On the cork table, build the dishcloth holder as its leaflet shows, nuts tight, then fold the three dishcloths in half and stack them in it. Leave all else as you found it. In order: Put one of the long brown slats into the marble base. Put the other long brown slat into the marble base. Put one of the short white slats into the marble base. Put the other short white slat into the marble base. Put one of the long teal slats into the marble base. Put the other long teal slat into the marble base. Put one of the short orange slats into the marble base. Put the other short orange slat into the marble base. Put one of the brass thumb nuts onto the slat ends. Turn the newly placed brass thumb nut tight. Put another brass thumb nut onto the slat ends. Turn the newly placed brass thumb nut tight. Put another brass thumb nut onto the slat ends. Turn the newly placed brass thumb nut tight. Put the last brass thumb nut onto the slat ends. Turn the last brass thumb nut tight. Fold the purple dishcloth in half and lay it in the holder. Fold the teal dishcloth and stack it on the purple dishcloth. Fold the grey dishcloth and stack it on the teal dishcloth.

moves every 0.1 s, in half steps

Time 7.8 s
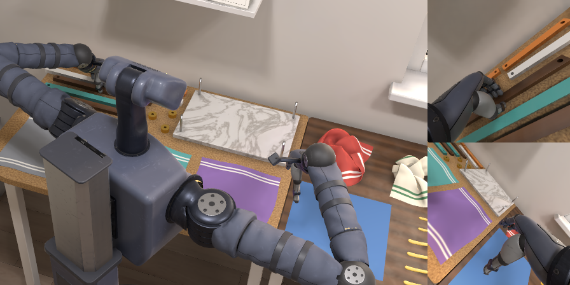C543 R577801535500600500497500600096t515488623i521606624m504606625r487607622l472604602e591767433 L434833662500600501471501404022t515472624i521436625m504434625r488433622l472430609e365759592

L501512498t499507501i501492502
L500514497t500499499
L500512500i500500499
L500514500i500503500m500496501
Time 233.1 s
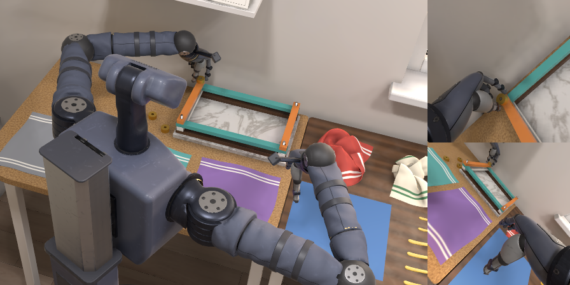C543 R577801535500600500497500600096t515488623i521606624m504606625r487607622l472604602e591766433 L515817662500600500455500411005t498467625i531440626m507456570r490460563l479460557e423772628

Lt509508500i491493500
Lt515508500i487493500
L499500502t514504500i488496500
R500500500 Lt509497499i493504499
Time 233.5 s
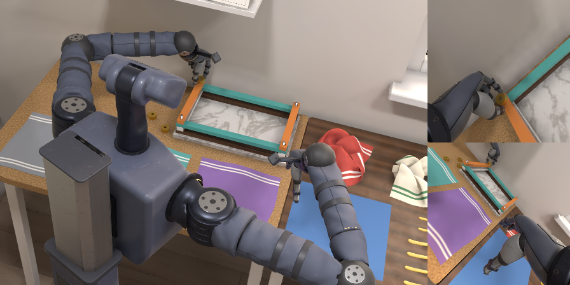C543 R577801535500600500497500600096t515488623i521606624m504606625r487607622l472604602e591766433 L514817662500600500455500411016t509475625i518432626m507456570r490460563l479460557e423772628

Lt506488498i498513498
Lt506482496i501518496
Lt502482496i503518495
L504500495t502484496i503517495
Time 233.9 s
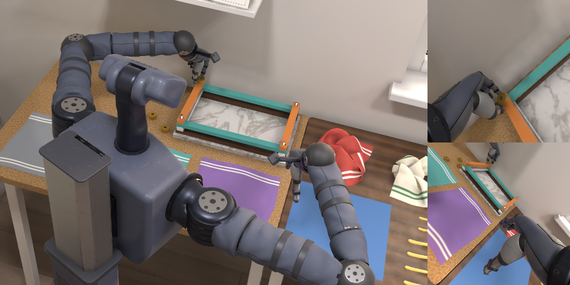C543 R577801535500600500497500600096t515488623i521606624m504606625r487607622l472604602e591766433 L514818662500600500455500411010t510471624i516436626m507456570r490460563l479460557e422772628

Li504517495
Lt501483496i503518494
Lt501482496i504518494
Lt500481496i503519494
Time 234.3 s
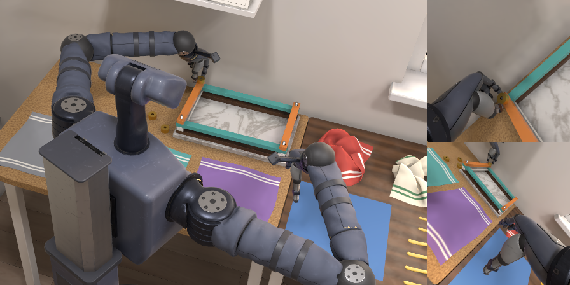C543 R577801535500600500497500600096t515488623i521606624m504606625r487607622l472604602e591766433 L514818663500600501455501411004t506466623i520437626m507456570r490460563l479460557e422772628

R501500498 Lt502483497i503519494
Lt503486498i500519494
L507498491t504486498i499519494
Lt496503501i503504500
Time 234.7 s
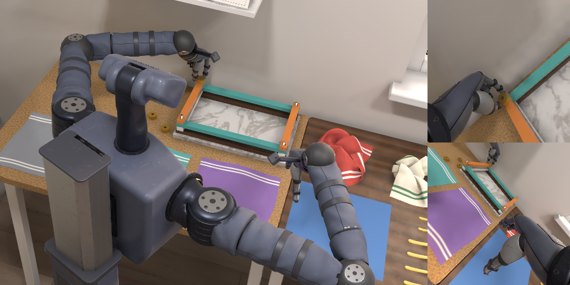C543 R577801535500600500496500600096t515488623i521606624m504606625r487607622l472604602e591766433 L514817663500600501456501410000t504462624i527440627m507456570r490460563l479460557e422772628

Lt494506501i505501500
Lt494507500i504500499
Lt499507500i500498499
Lt506508500i494494499
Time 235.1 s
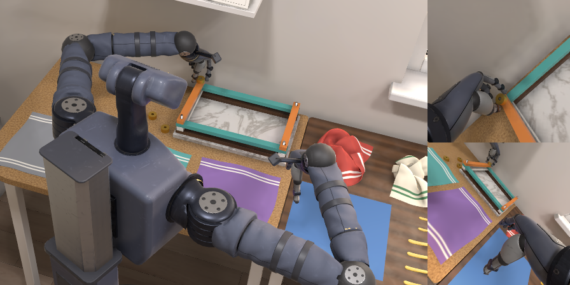C543 R577801535500600500497500600096t515488623i521606624m504606625r487607622l472604602e591766433 L515817661500600500455500411007t499469624i530439626m507456570r490460563l479460557e423772628

Lt513508500i488492500
Lt515506500i486494500
R500500500 L497500500t510501500i490500500
L500500500t507492499i496509499
